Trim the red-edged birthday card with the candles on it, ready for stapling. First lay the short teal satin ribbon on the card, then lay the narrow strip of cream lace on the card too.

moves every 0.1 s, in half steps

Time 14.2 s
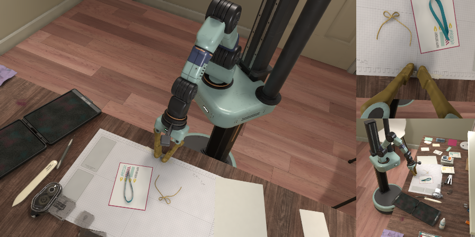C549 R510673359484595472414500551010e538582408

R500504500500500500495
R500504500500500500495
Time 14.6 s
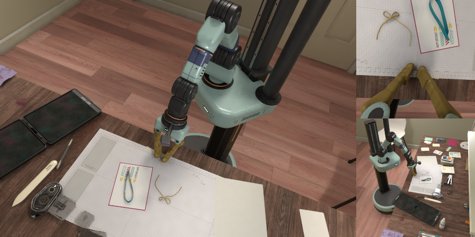C549 R510673359484594472414500551005e538582408

hold
hold
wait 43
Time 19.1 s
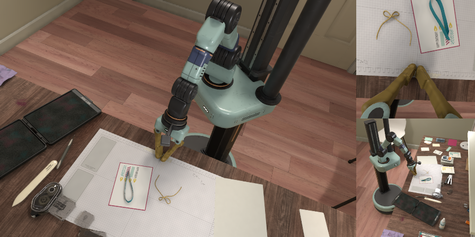C549 R510673359484594472414500551002e538582408

R496486498497506500500
R493468496493518498500
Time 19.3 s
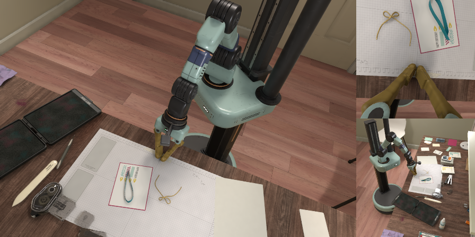C549 R509672359483594471415501552002e539582408

R485452490492544494500
R478448485490568490500
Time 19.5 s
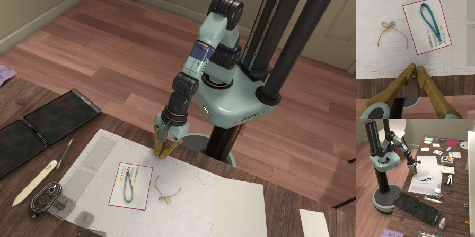C549 R508667358481594471423504563002e540581410

R468454481489580488500
R462464478490582490500
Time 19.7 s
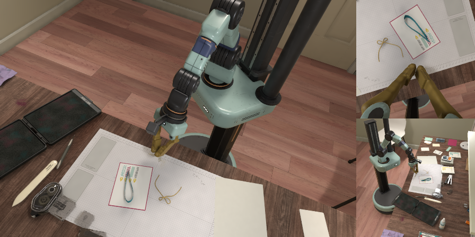C549 R505662356477594473444510582002e540581410

R458476476490578493500
R458486476492572497500
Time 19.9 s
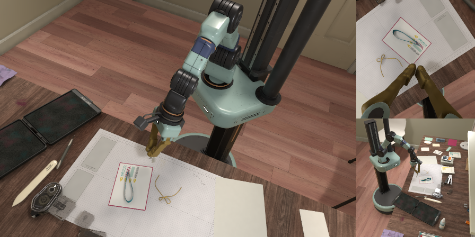C549 R501659353473594478470514595002e539583407

R465498481493554498500
R475504485494534500500
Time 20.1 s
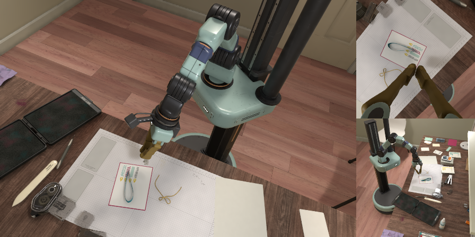C549 R497659351469594482491516598002e538585404

R486504494496516501500
R496500498499506501500
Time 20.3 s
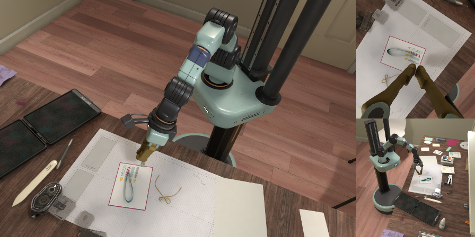C549 R495659350468593483498517598002e537586402

hold
R500500500
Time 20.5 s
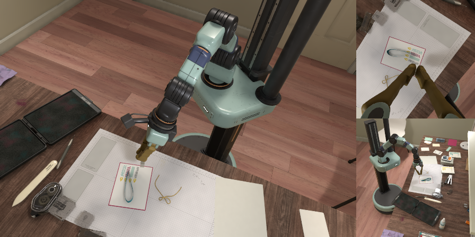C549 R495659350468593483499517598002e537587402

hold
hold
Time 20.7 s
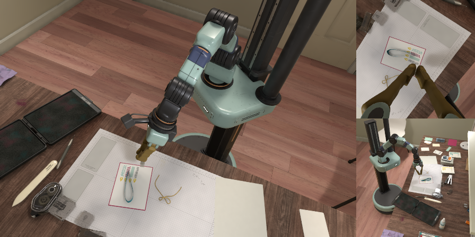C549 R495659350468593483499517598002e537587402

hold
R500508486
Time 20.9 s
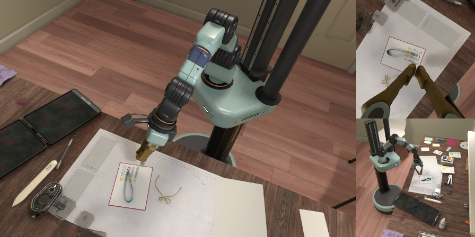C549 R495659350468593483499517598002e537587402

R501518469497500500500
R501526452492500500500
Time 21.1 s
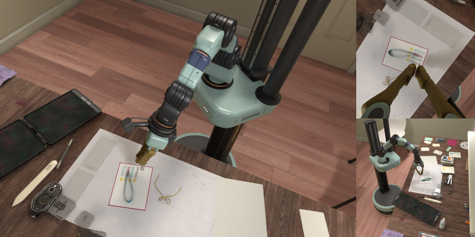C549 R495661347468593483499518598002e536589400

R499524441489500500500
R499518438487500501500
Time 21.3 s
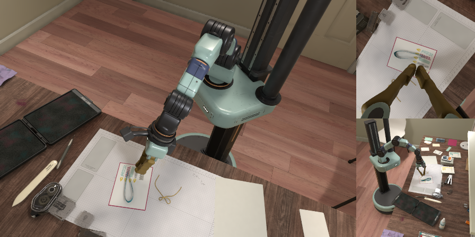C549 R495664341468592479499521598002e535592396

R502514443487500501500
R501518460
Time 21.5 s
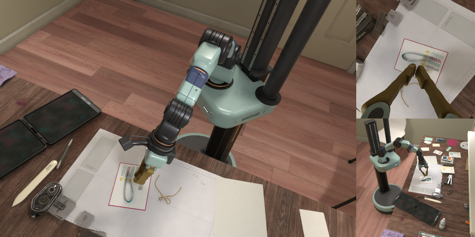C549 R495665335467591476499525597002e535596393

R501526477
R499526490500498500500
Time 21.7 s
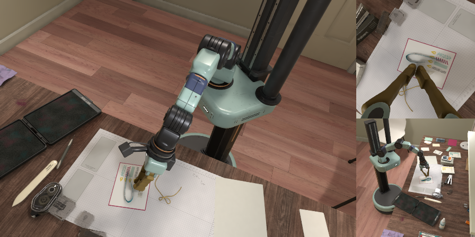C549 R496668332467591475499526596002e535599392

R500520497501498499514
R500510500
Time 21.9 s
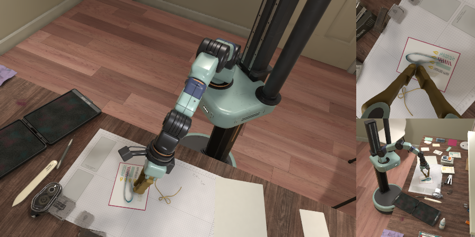C549 R495670332468591475498526597002e534600391

R500504500
hold
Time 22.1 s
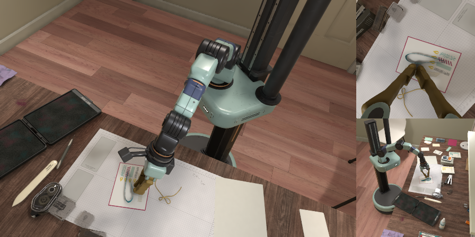C549 R496671332468591475498526597002e534600391

hold
hold
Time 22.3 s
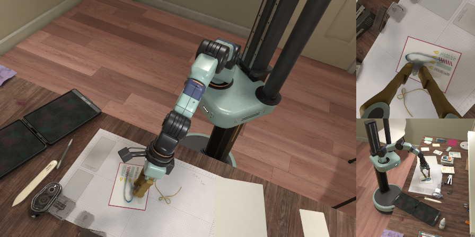C549 R495671332468591475498526597016e534601390

hold
hold
R503486503499500501500
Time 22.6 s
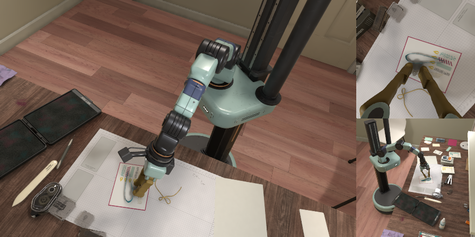C549 R496671332468591475498526597016e534600391

R507470507
R514448515499498501500
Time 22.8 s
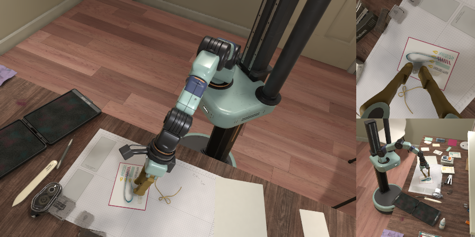C549 R496668332468591474498527596016e535598392

R518434519
R521430525500500500500
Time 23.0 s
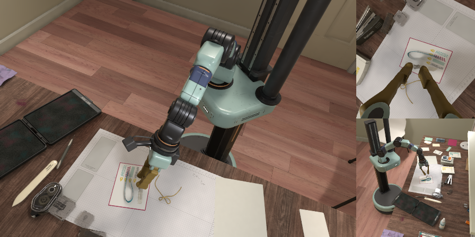C549 R498661334467591474497527596016e537593395

R522436529501502499500
R516452526
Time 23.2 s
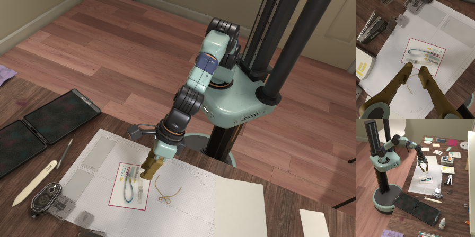C549 R500654337467591474498527596016e539589399

R512468519
R505484509
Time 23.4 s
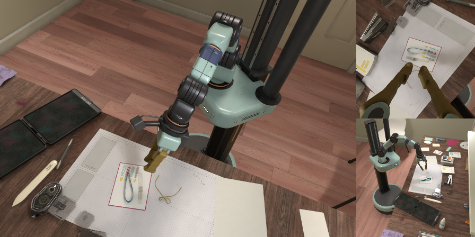C549 R502650339468591474498527596016e540586401

hold
R499500501501500499500
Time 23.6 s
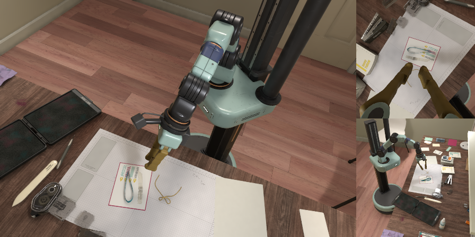C549 R502650340468591474498527596016e540586401

hold
hold
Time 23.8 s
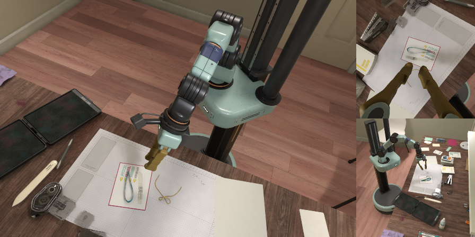C549 R502650340468591475498526597016e540586401

hold
hold
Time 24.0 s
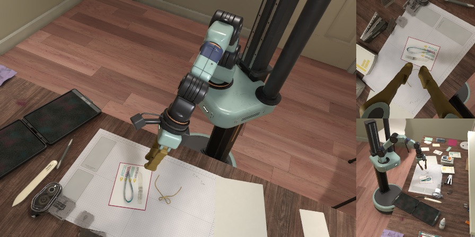C549 R502650340468591475498526597016e540586401

hold
hold
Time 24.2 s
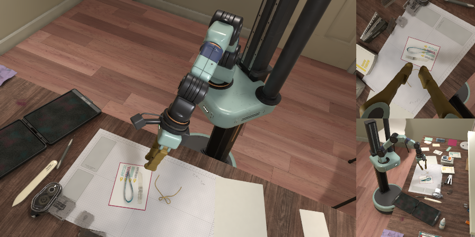C549 R502650340468591475498526597016e540586401

hold
hold
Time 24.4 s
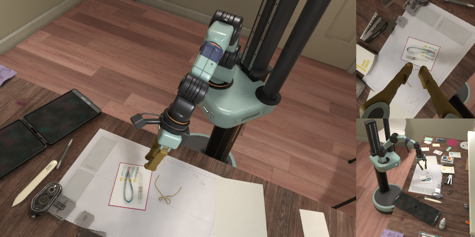C549 R502650340468591475498526597016e540586401

done
